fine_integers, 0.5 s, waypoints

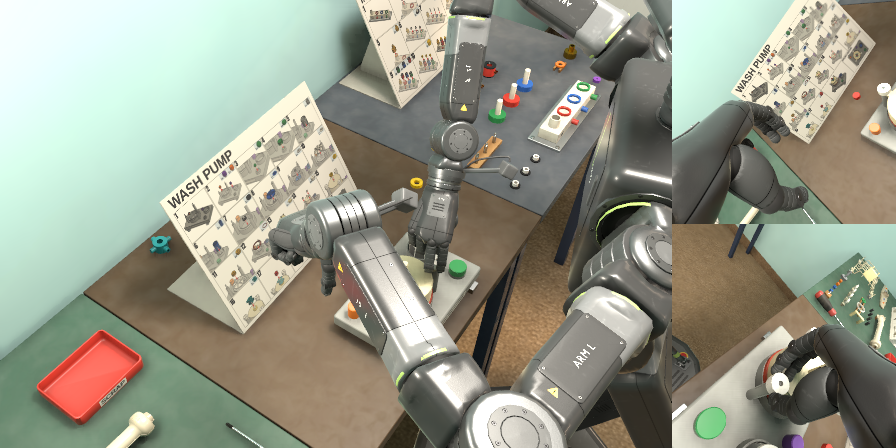R 280 1 948, 0 1 -100, -4 100 1, 17, tips 14 29 125, 25 61 126, 6 62 125, -10 42 56, -22 41 51. L 421 250 1142, 0 0 -100, -77 64 0, 62, tips 15 -8 124, 24 -85 125, 7 -85 125, -10 -41 66, -22 -39 60. Base. Camera 170 861 1927, 23 -65 -72, -94 -34 1
28015,148,94760,565,-31409,-102,1711,1364,2935,12490,2469,6126,12582,639,6167,12470,-1038,4170,5632,-2176,4121,5137,42130,25031,114249,-13272,28416,-3,6211,1512,-803,12447,2375,-8543,12502,672,-8487,12492,-1013,-4054,6620,-2152,-3905,5953,0,0,0

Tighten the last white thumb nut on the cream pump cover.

27928,243,94741,-2255,-31295,-49,238,1940,4628,11997,2297,5410,12326,625,5822,12305,-1042,4270,5574,-2166,4204,5055,42131,25084,114276,-13272,28415,-16,6240,1517,-815,12443,2374,-8561,12502,670,-8505,12495,-1015,-4053,6633,-2131,-3915,5950,11,5,1
